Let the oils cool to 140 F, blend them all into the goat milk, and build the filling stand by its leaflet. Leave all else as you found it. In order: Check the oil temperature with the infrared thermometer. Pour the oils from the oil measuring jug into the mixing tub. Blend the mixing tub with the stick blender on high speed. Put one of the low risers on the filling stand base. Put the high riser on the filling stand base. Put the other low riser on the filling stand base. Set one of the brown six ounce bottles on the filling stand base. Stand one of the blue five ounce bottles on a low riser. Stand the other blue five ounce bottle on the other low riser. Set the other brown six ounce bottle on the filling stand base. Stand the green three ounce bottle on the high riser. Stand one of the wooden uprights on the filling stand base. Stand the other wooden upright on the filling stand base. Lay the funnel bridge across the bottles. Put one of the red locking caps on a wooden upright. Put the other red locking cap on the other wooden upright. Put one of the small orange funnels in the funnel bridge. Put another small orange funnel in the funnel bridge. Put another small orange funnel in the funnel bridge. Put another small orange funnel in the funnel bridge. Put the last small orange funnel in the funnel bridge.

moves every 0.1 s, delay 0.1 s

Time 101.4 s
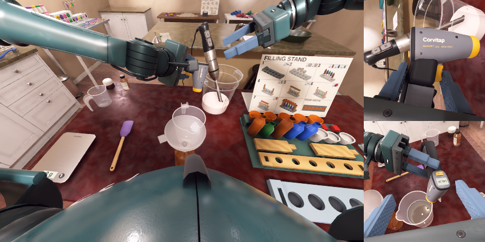C549 R532532349417554515518500598092e614500275 L509552358551544574470590467050e411503302 E505550

hold
hold
hold
hold
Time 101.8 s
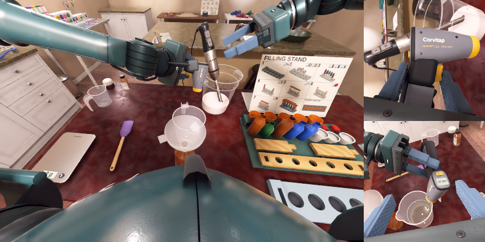C549 R532532349417554515518500598092e614500275 L509552358551544574470590467050e411503302 E505550

hold
hold
hold
hold
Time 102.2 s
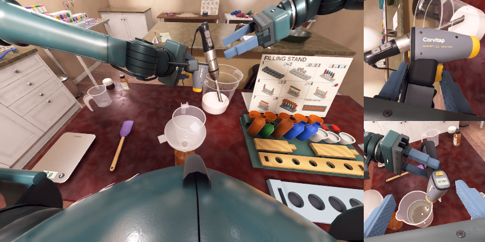C549 R532532349417554515518500598092e614500275 L509552358551544574470590467050e411503302 E505550

hold
hold
hold
hold
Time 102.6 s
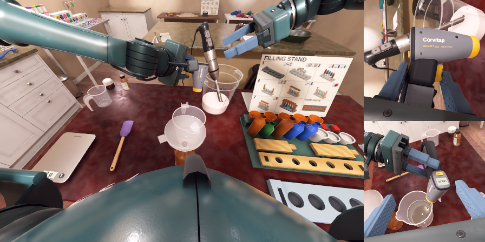C549 R532532349417554515518500598092e614500275 L509552358551544574470590467050e411503302 E505550

hold
hold
hold
hold
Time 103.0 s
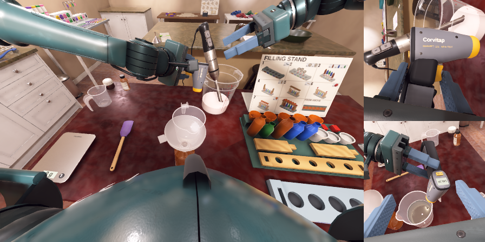C549 R532532349417554515518500598092e614500275 L509552358551544574470590467050e411503302 E505550

hold
hold
hold
hold
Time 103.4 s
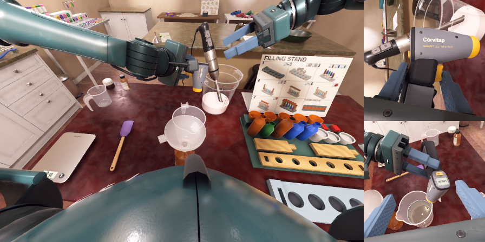C549 R532532349417554515518500598092e614500275 L509552358551544574470590467050e411503302 E505550

hold
hold
hold
hold
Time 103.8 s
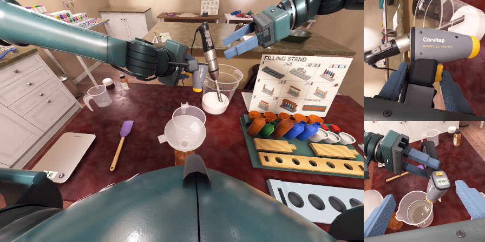C549 R532532349417554515518500598092e614500275 L509552358551544574470590467050e411503302 E505550

hold
hold
hold
L495502503498498498500
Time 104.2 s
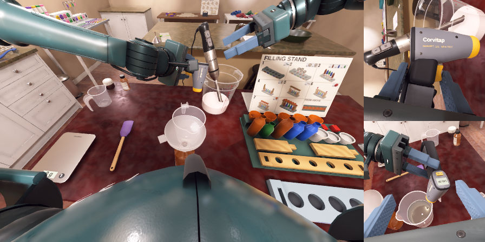C549 R532532349417554515518500598092e614500275 L509552358551544574470590467050e411503302 E505550

L488506507496495497500
L479512513492492494500
L470518518488488492500e485510496
L462522523484485490500e484510494
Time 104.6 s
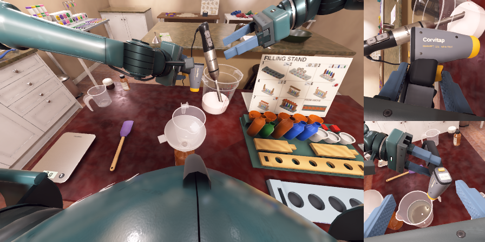C549 R532532349417554515518500598092e614500275 L504555361548547574477588459050e408506302 E505550

L458525526482483489500e483511494
L456528526482483489500e485513495
R500501500500500500508 L456531525482482489500e487513496
R503503503500500501500 L457535525482482489500e491515499
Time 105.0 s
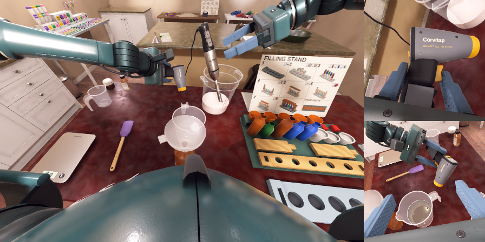C549 R532532349417554515518500598092e614500275 L487566372539559571503576435050e401511300 E505550

R507504507501501503500 L459537524483483489500e494515501
R513508514502502505500 L459539524483484489500e494521502
R518512519502503506500 L459539524483484489500e495527504
R522515524502504508500 L459540523483483490500e499526506
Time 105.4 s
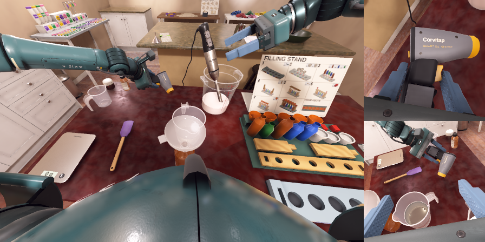C549 R535534353415550517520500598100e616504276 L468582382532571563533553422050e397519300 E505550

R525517527502505509500 L460540523483483490500e505524509
R527519528502505509500 L461539523483483489500
R527518528503504509500 L461538522484484489500
R524516525503504508500 L465537520486486491500
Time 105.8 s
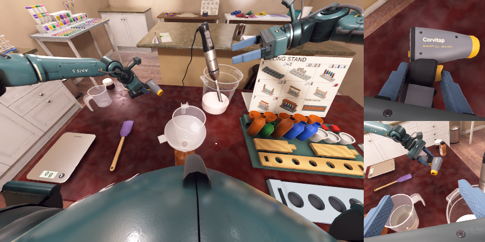C549 R545541364411538524526500597100e618514280 L451600393530581550560525424050e398531303 E505550

R520514521502504507500 L470535517488487493500
R514509515501503505500 L479530512491490495500
R509506510501502504500 L486526508495494497500
R504502504 L493521504498497498500
